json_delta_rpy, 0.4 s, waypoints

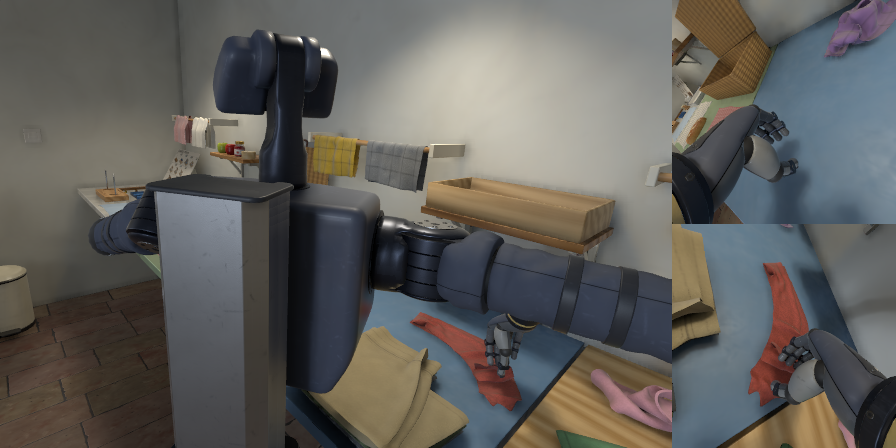R 303 -394 66, -16 -4 -99, 97 16 -16, 33, tips 15 23 124, 21 71 125, 4 71 125, -12 71 122, -28 73 109. L 509 253 98, 4 1 -100, -99 -11 -4, 38, tips 15 -20 124, 21 -73 125, 4 -73 125, -13 -74 121, -28 -76 109. Base. Camera -454 -217 556, 93 24 -27, 27 -96 5

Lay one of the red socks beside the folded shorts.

{"right": {"position": {"x": -23.9, "y": -3.0, "z": -39.5}, "rotation": {"roll": 1.9, "pitch": -9.2, "yaw": -0.4}, "thumb": {"thumb_x": 0.0, "thumb_y": 0.1, "thumb_z": 0.0}, "index": {"index_x": -0.1, "index_y": 0.5, "index_z": 0.1}, "middle": {"middle_x": 0.1, "middle_y": 0.7, "middle_z": -0.3}, "ring": {"ring_x": 0.2, "ring_y": -0.7, "ring_z": -0.2}, "little": {"little_x": 0.3, "little_y": -0.6, "little_z": 0.0}}, "left": {"position": {"x": -0.2, "y": -0.1, "z": -0.5}, "thumb": {"thumb_x": 0.0, "thumb_y": -0.1, "thumb_z": 0.0}, "index": {"index_x": 0.2, "index_y": -0.8, "index_z": -0.2}, "middle": {"middle_x": 0.0, "middle_y": 0.1, "middle_z": 0.0}, "ring": {"ring_x": 0.0, "ring_y": -0.1, "ring_z": 0.0}, "little": {"little_x": 0.1, "little_y": -0.1, "little_z": 0.0}}}
